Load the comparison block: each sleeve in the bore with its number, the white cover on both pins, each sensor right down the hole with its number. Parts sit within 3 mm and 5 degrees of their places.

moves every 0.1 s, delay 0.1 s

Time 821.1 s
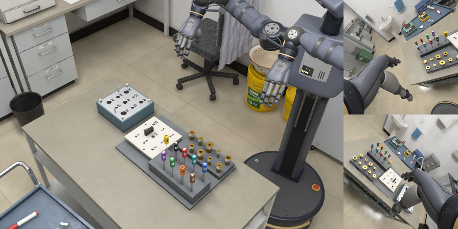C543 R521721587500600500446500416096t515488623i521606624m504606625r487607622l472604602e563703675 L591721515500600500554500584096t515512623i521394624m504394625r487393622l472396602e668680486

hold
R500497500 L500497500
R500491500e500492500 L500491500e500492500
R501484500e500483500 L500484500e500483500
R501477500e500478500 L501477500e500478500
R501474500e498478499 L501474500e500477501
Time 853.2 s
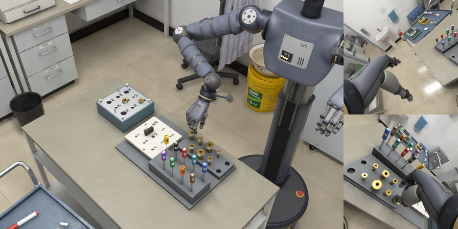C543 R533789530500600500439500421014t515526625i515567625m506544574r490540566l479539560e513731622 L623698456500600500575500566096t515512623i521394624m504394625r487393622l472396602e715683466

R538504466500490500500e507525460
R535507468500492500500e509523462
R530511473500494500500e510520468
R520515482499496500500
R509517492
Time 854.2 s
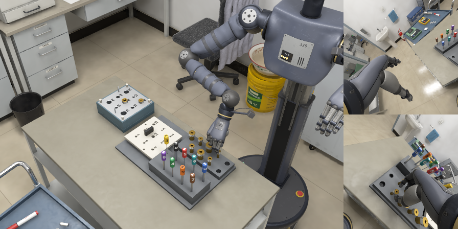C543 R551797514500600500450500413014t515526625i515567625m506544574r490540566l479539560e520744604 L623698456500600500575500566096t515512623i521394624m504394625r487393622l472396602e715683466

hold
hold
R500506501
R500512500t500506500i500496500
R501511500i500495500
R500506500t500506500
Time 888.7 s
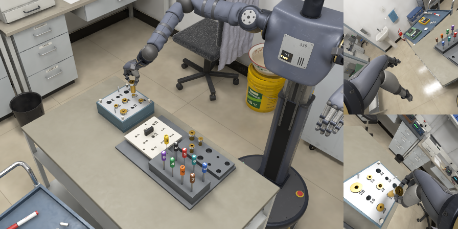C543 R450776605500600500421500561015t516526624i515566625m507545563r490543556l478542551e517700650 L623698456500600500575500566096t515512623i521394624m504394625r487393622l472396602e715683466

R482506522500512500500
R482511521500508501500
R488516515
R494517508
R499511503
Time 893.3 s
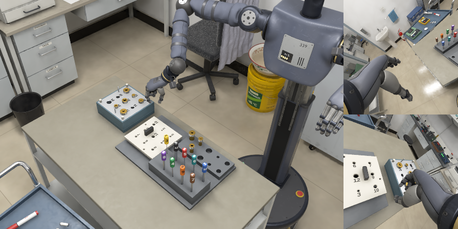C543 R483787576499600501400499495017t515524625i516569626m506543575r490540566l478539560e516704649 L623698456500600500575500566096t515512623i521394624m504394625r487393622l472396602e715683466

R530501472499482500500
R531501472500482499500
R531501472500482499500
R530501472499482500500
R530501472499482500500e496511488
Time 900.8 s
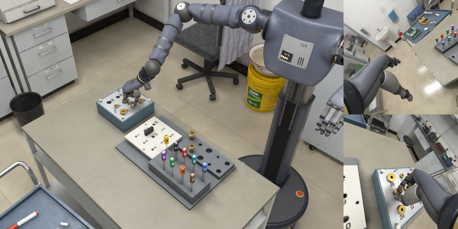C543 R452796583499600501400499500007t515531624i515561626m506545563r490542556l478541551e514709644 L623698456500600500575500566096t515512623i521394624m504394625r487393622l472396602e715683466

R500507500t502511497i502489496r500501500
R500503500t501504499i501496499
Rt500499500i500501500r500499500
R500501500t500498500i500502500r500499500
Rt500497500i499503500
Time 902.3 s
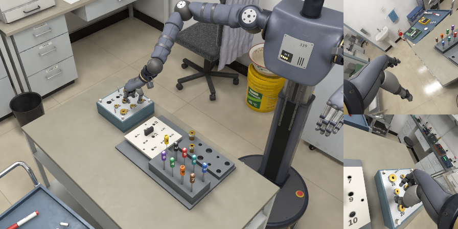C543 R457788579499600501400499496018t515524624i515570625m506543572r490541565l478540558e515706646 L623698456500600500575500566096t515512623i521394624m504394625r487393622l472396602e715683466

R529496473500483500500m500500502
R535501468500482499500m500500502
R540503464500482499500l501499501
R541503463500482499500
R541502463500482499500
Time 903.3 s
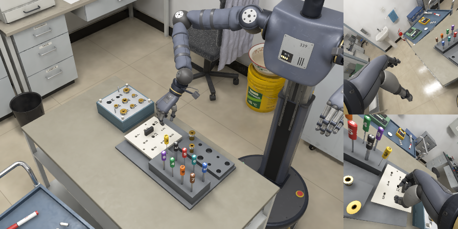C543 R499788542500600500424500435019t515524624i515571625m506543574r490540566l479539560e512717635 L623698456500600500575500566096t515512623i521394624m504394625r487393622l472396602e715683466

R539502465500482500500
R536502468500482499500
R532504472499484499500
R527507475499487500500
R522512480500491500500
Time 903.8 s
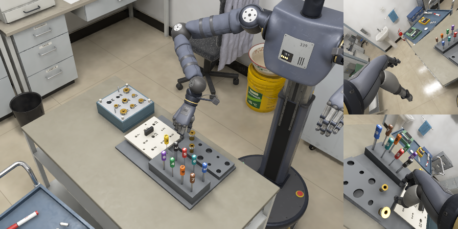C543 R518791525500600500447500415019t515524624i515571625m506543574r490540566l479539560e511726623 L623698456500600500575500566096t515512623i521394624m504394625r487393622l472396602e715682466

R515517487
R508517494
R503510498
R500504500
R499502501
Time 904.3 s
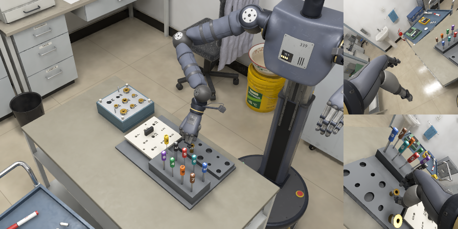C543 R522797522500600500450500413019t515524624i515571625m506543574r490540566l479539560e513731619 L623698456500600500575500566096t515512623i521394624m504394625r487393622l472396602e715682466

R500501500
hold
R500500500
hold
hold
R500506501
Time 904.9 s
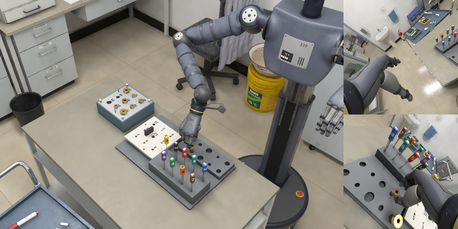C543 R522797522500600500450500413019t515524624i515571625m506543574r490540566l479539560e513731619 L623698456500600500575500566096t515512623i521394624m504394625r487393622l472396602e715682466

R500512501t500504500i500498500
R501511500t500511500i500490500
R500506499t500511500
Rt500504500i500490500
Ri500498499
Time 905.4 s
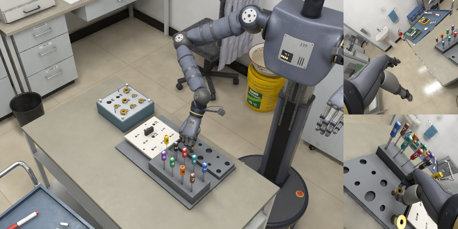C543 R522801522500600500450500413009t515530625i515564626m506543574r490540566l479539560e514733619 L623698456500600500575500566096t515512623i521394624m504394625r487393622l472396602e715682466

Rt501507497i501494497m500500498r500500498l500501498
Rt502514495i502490496m500500497r500500497l500500497
Rt502514495i502489496m500500497l501500497
Rt501513496i502488497m500500497r500500497l501500497
R501498500m500500497r500500497
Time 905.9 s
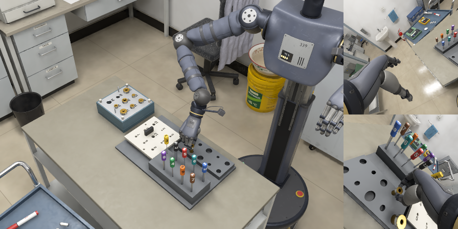C543 R522802522500600500450500413007t515532624i516564625m507544571r491540563l479539557e514733619 L623698456500600500575500566096t515512623i521394624m504394625r487393622l472396602e715682466

R501496500m500500497l500500498
R500489500m500500497r500500497l500500498e496493501
R499480501e494488502
R495467504m500500497r499500497l500501498
R491461509500501500500
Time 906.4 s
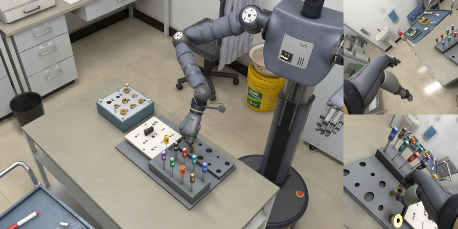C543 R521793522500600500450500413007t515532624i516564625m507544566r490540559l479540553e512728620 L623698456500600500575500566096t515512623i521394624m504394625r487393622l472396602e715683466

R483468517500504500500t502512497m500500497r500501498l500501498
R474480525500508500500
R467490530500512499500
R464494533500514499500m500501499r499501499l500501499
R462496535500514500500
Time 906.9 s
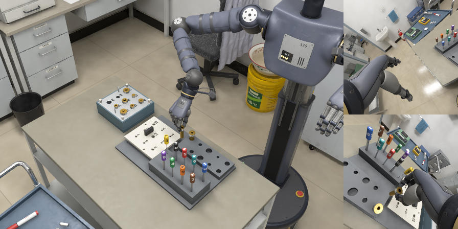C543 R507783535500600500436500423007t515532624i516564625m507544563r490541557l479541551e511717633 L623698456500600500575500566096t515512623i521394624m504394625r487393622l472396602e715683466

R463496536500514500500
R463496536500514500500r500502499
R461496535500513501500
R462497536501513501500
R461496536501513500500
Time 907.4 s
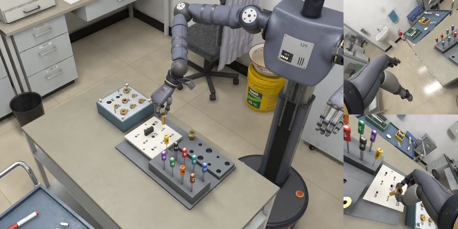C543 R486781555500600500419500441008t515532624i516564625m507545563r490543556l478541551e514706645 L623698456500600500575500566096t515512623i521394624m504394625r487393622l472396602e715683466

R462496536500513500500
R462496536500513500500
R462496536500513500500
R462496535500513500500
R462496535500513501500
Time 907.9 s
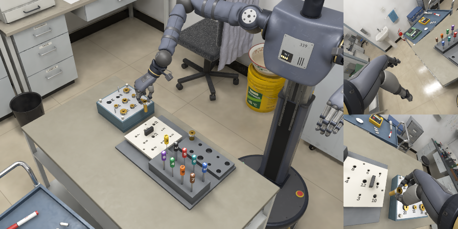C543 R465779574501600500407500463008t515532624i516564625m507545563r490543556l478541551e517698651 L623698456500600500575500566096t515512623i521394624m504394625r487393622l472396602e715683466

R462496536500513501500
R462496536500513500500
R462496535501513500500
R464496533501514501500
R467498531500514501500
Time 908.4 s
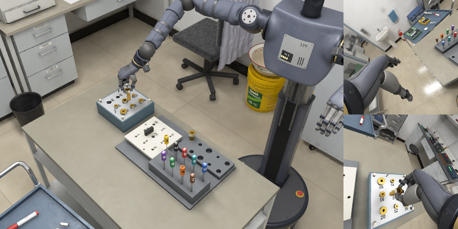C543 R444777593500600500401500487008t515532624i516564625m507545563r490543556l478541551e518697652 L623698456500600500575500566096t515512623i521394624m504394625r487393622l472396602e715683466

R470503528500512500500
R474508525500508500500
R482513517500504501500
R491516508
R497512503
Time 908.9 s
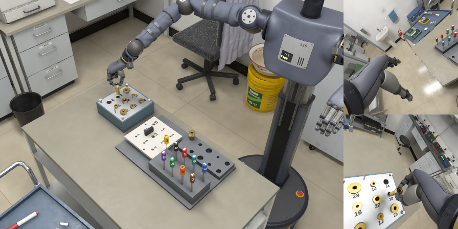C543 R432783603500600500400500500008t515532624i516564625m507545563r490543556l478541551e516702649 L623698456500600500575500566096t515512623i521394624m504394625r487393622l472396602e715683466

R500506500
R501502500
R501501500
hold
hold
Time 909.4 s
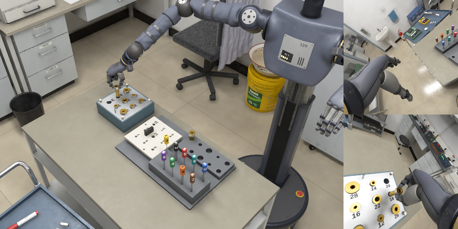C543 R432785603500600500400500500008t515532624i516564625m507545563r490543556l478541551e516703648 L623698456500600500575500566096t515512623i521394624m504394625r487393622l472396602e715683466

hold
R501500499502500500500
R501501499503500501500
R501504499502500502500
R502508499
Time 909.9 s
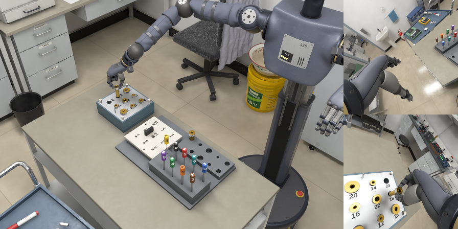C543 R432786603498600503400498500008t515532624i516564625m507545563r490543556l478541551e516704648 L623698456500600500575500566096t515512623i521394624m504394625r487393622l472396602e715683466

R501515499501500500500
R500520500e495508491
R500522500
R500520500
R501515501
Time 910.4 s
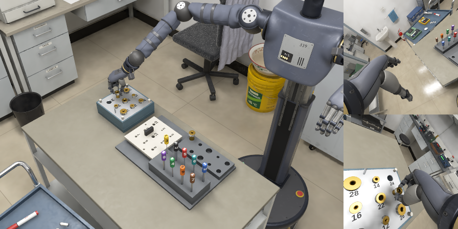C543 R433796603498600504400498500008t515532624i516564625m507545563r490543556l478541551e514708644 L623698456500600500575500566096t515512623i521394624m504394625r487393622l472396602e715683466

R501508500t502509497i501490497
R500503501t500503499i500497499
R500501500t500499500i500501500
Rt499498500i500502500
R500501500t500497500i501503500
Rt500496500i500504500
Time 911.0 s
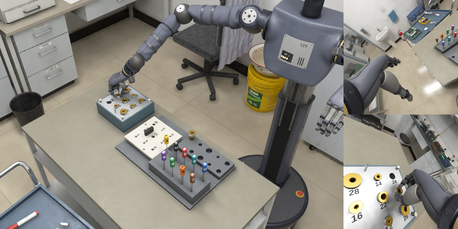C543 R433798603498600504400498500011t515529624i515566625m507545563r490543556l478541551e514710643 L623698456500600500575500566096t515512623i521394624m504394625r487393622l472396602e715683466

Rt500495500i500504500m500499505r500498503l500500503
R501498500t500495500m500498507r500499503l500499503
R501489500t500495500m500498508r500498506l501498506
R502479499t500495500i500503500m500500506r500499503l500499503
R510472493500499500500m499501504
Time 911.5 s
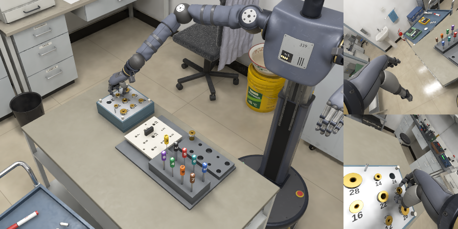C543 R433795603498600504400498500018t515523624i516570625m507542571r490541561l479540555e514707645 L623698456500600500575500566096t515512623i521394624m504394625r487393622l472396602e715683466

R522472484500497500500r500500502l500500502
R530482479500491500500m500500502
R535493476499485499500m500500501r500500502
R539500472499483499500i499500500r500500502l501500502
R543502469500484499500r500500502
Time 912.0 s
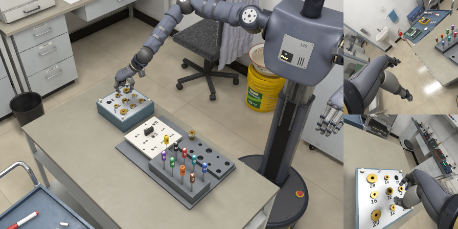C543 R447786593497600503401498484023t515520624i516573625m506543574r490541564l478540558e517699652 L623698456500600500575500566096t515512623i521394624m504394625r487393622l472396602e715683466

R546503468500485499500
R546503468500485499500r500499501
R546502468499485499500
R546502468499484498500
R546502468500484498500
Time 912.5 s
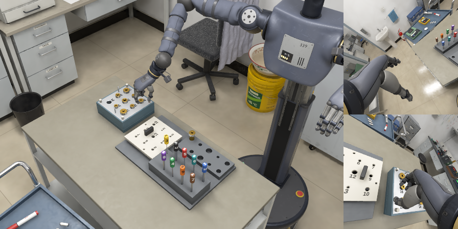C543 R472787576498600502410499457023t515520624i515573625m506543574r490540566l479540559e518698652 L623698456500600500575500566096t515512623i521394624m504394625r487393622l472396602e715683466

R545503468500485499500
R545503468499485499500
R546502468499485499500
R545501468500485499500
R545502468500484499500
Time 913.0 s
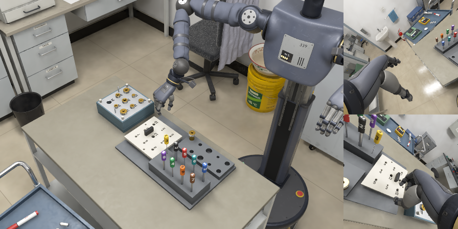C543 R497788559499600501426500433023t515520624i515573625m506543574r490540566l479540559e516705648 L623698456500600500575500566096t515512623i521394624m504394625r487393622l472396602e715683466

R543502469499484499500
R540503472499484499500e494516482
R536506475500486499500
R530510478500489500500
R521516486
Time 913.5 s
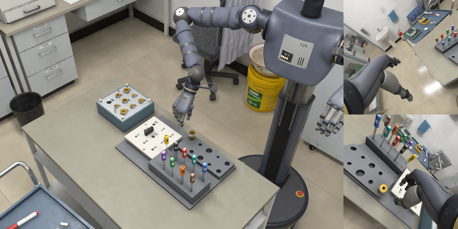C543 R519790544500600501447500415023t515520624i515573625m506543574r490540566l479540559e513716638 L623698456500600500575500566096t515512623i521394624m504394625r487393622l472396602e715683466

R512518492
R505514497
R502507500
R500503500
hold
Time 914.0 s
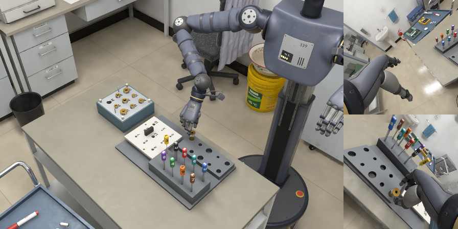C543 R523797541500600500450500414023t515520624i515573625m506543574r490540566l479540559e513721635 L623698456500600500575500566096t515512623i521394624m504394625r487393622l472396602e715683466

hold
hold
R501507501
R501512502t500503500i500496500
R501511501t500511500i500489500
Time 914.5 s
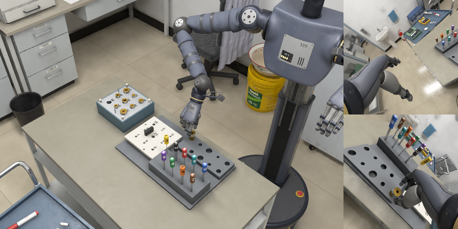C543 R524800541500600500450500414022t515521624i515573625m506543574r490540566l479540559e514722635 L623698456500600500575500566096t515512623i521394624m504394625r487393622l472396602e715683466

R500506500i500489500
Rt500499500i500499500
Rt500502499i501496498m500500499r500500499l500500499
Rt501508498i502491497m500500497r500500497l500500497
Rt501512497i502489497
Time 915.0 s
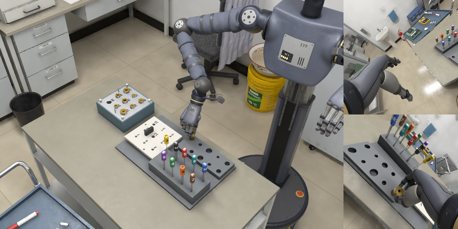C543 R524802541500600500450500414014t515526624i516566625m506543573r490540565l479540558e514723635 L623698456500600500575500566096t515512623i521394624m504394625r487393622l472396602e715683466

Rm500500497r500500497
Rt501513497i501488497m500500497r500500497l501501498
R501499500t501512497m500500497l501501498
R501496500i501487496m500500497r500500497l501501498
R500487500m500500497l500500498
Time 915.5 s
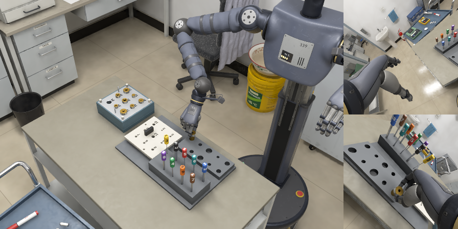C543 R524801541500600500450500414012t515527624i515565625m506543568r490540560l479541555e514723635 L623698456500600500575500566096t515512623i521394624m504394625r487393622l472396602e715683466

R498477501m500500497r500501497l500500498
R492466504
R483461509i502488497m500500497l500501498
R469469517500504500500
R457482523500508499500m500501498r499501499
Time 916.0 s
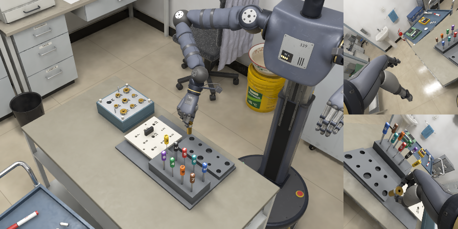C543 R516786545499600500448500415012t515527624i515565625m506544564r490541557l478541552e513711642 L623698456500600500575500566096t515512623i521394624m504394625r487393622l472396602e715683466

R451490526500509499500
R450493526500508500500
R451494526500507500500m500501500r500501499l500500499
R451494526500507500500
R451494527500508501500
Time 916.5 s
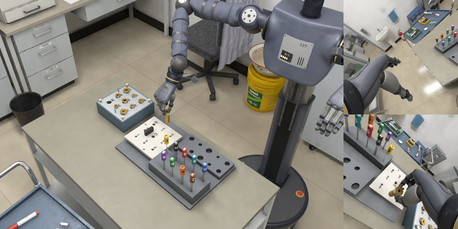C543 R489782559501600500436501423013t515527624i515565625m506545563r490542556l478542551e517700650 L623698456500600500575500566096t515512623i521394624m504394625r487393622l472396602e715683466

R451493527500508501500
R451494526500507500500
R451494526500507500500
R452494526500508501500
R451493526500508501500
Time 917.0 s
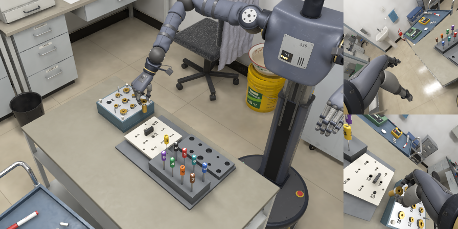C543 R462779573500600500425500433013t515527624i515565625m506545563r490542556l478542551e518697652 L623698456500600500575500566096t515512623i521394624m504394625r487393622l472396602e715683466

R451493526500507501500
R451494526500507500500
R451494526500508500500
R452496526500509501500
R453501526500508501500
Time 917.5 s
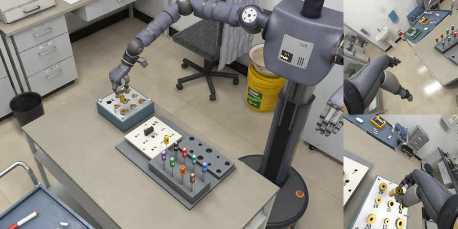C543 R436776587501600500417500445013t515527624i515565625m506545563r490542556l478542551e515703647 L623698456500600500575500566096t515512623i521394624m504394625r487393622l472396602e715683466

R458508523501506501500e489518476
R472515515501504501500e492515479
R487518507
R497515503
R500506501
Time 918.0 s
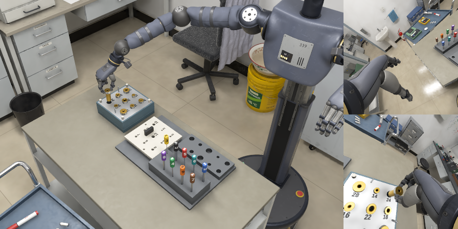C543 R422784594500600500413500450013t515527624i515565625m506545563r490542556l478542551e512711638 L623698456500600500575500566096t515512623i521394624m504394625r487393622l472396602e715683466

R501501500
hold
R500500499
hold
R500499500
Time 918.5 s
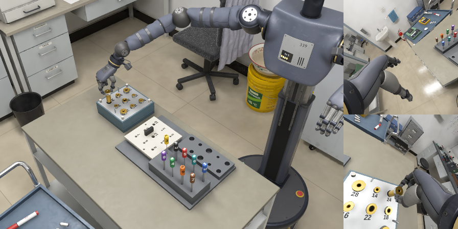C543 R422785594500600500413500450013t515527624i515565625m506545563r490542556l478542551e512711638 L623698456500600500575500566096t515512623i521394624m504394625r487393622l472396602e715683466

hold
hold
hold
R501498500t503512497r500501500
hold
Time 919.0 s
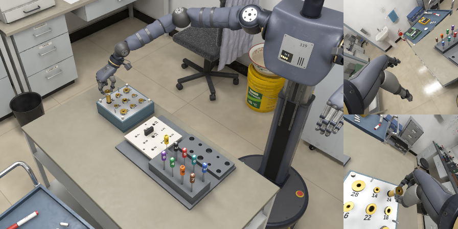C543 R422784594500600500413500450013t515527624i515565625m506545563r490542556l478542551e512711638 L623698456500600500575500566096t515512623i521394624m504394625r487393622l472396602e715683466

hold
hold
R501499499
R501501498
R500505499t500513497
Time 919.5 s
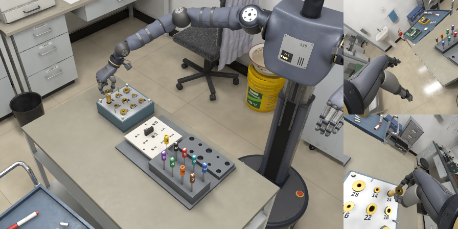C543 R423785593500600500413500450013t516527624i515565625m506545563r490543556l478542551e512711638 L623698456500600500575500566096t515512623i521394624m504394625r487393622l472396602e715683466

R500509500
R500515500
R501520500
R501521500
R500517500
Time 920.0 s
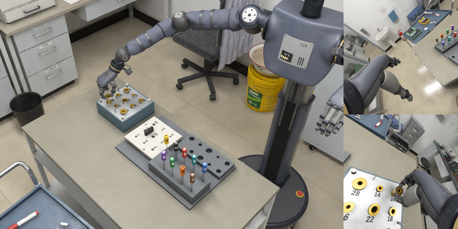C543 R423794593500600500413500450013t515527624i515565625m506545563r490543556l478542551e511716634 L623698456500600500575500566096t515512623i521394624m504394625r487393622l472396602e715683466

R500512500
R500506500t501509498i501490498
R501503500t500503499i500497499
Rt500499500i500501500
R500500500t500498500i500502500
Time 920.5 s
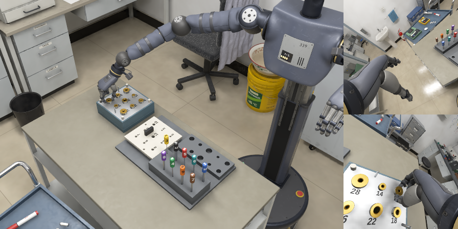C543 R423798593500600500413500450015t515526624i515566625m506545563r490543556l478542551e511719632 L623698456500600500575500566096t515512623i521394624m504394625r487393622l472396602e715683466

Rt500497500i500503500
Rt500496500i500504500
Rt500496500i500505500m500499505r500498503l500499504
Rm500498507r500497504l500499503
Rm500498508r500499505l501498505
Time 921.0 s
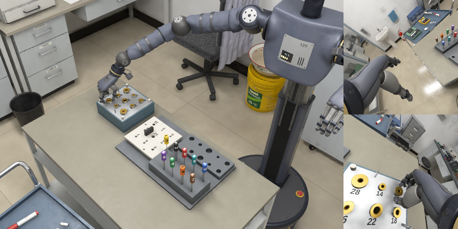C543 R422798593500600500413500450022t515521624i515572625m506544567r490541559l478541553e511719632 L623698456500600500575500566096t515512623i521394624m504394625r487393622l472396602e715683466

R501497501m500500506r500499503l500500503
R501491501m500500504l500500503
R500485500r500500502l500500503
R500479500r500500502l501500502
R500478500r500500502
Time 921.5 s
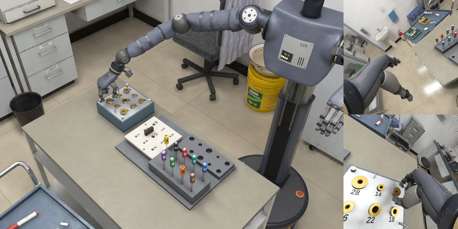C543 R423792593500600500413500450022t515521624i515573625m506543573r490540563l478540558e511715635 L623698456500600500575500566096t515512623i521394624m504394625r487393622l472396602e715683466

R500482500m500501501r500500502l501500501
R500488500r500500502
Rr500500502l500499501
hold
hold
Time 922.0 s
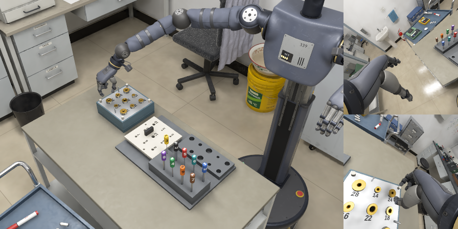C543 R422787593500600500413500450023t515521624i515573625m506544574r490540566l478539560e512712637 L623698456500600500575500566096t515512623i521394624m504394625r487393622l472396602e715683466

hold
hold
R500500499
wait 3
Rt500499501i500502501m500500501
Rt500492501i501510501m499501509
Rt500481501i504520501m498514534
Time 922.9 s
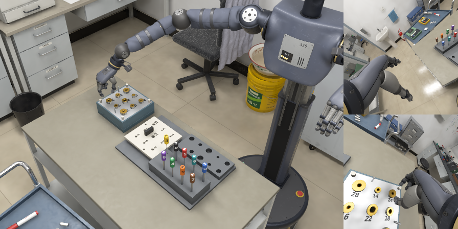C543 R422787593500600500413500450027t515518625i515577626m506544577r490540566l478539560e511713637 L623698456500600500575500566096t515512623i521394624m504394625r487393622l472396602e715683466

Rt500473499i506523499m497543547
Rt500475498i505518499m499557538
Ri505511499m502542516
Ri503507498m503523501
Rm502510499
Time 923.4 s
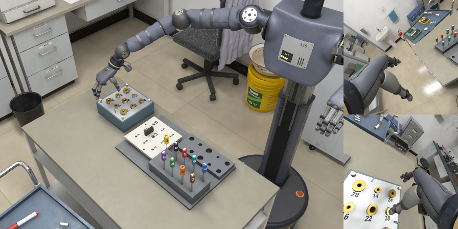C543 R422787593500600500413500450096t515488623i523603625m506600626r490540566l478539560e511713637 L623698456500600500575500566096t515512623i521394624m504394625r487393622l472396602e715683466

hold
hold
hold
R504493497t500504501i501501500m500498500
R509487493t500515501i501493500m500489500
R514487488501504499500t500516501i500491500m500488500
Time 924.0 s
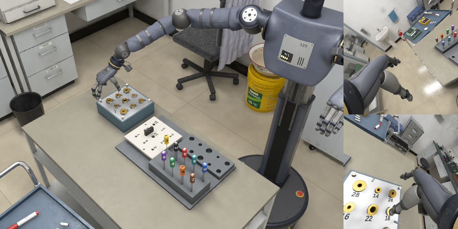C543 R423785592500600500413500450096t515490624i524601626m506605625r490540566l478539560e512710639 L623698456500600500575500566096t515512623i521394624m504394625r487393622l472396602e715683466

R517492484500509498500t500513500i500491499m500488500
R516497485499513498500t500512500i500491499m500488500
R514500488499516497500t500514500i500489500m500488500
R515502486500517496500t500515500i500488500m500488500
R518503482500518497500t500512500i500488500m500488500
